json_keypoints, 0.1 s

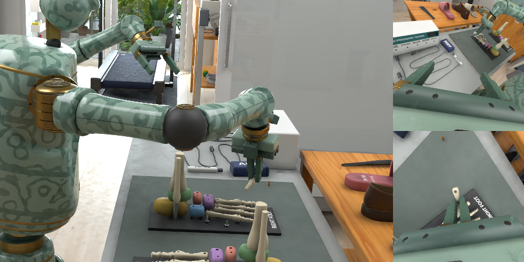R 583 -238 102, 15 16 -98, 74 -67 0, 7. L 462 284 278, 37 -73 -57, -86 -51 9, 110. Base. Camera -12 -1537 635, 30 91 -28, 95 -30 6
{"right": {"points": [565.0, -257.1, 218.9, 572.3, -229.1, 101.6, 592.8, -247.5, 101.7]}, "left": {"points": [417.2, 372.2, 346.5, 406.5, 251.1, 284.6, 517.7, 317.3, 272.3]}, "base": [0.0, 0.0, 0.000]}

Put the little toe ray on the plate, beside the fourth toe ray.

{"right": {"points": [555.3, -268.2, 222.3, 561.1, -241.5, 105.1, 577.9, -252.3, 105.1]}, "left": {"points": [417.2, 372.1, 346.5, 406.6, 251.0, 284.5, 517.7, 317.3, 272.3]}}
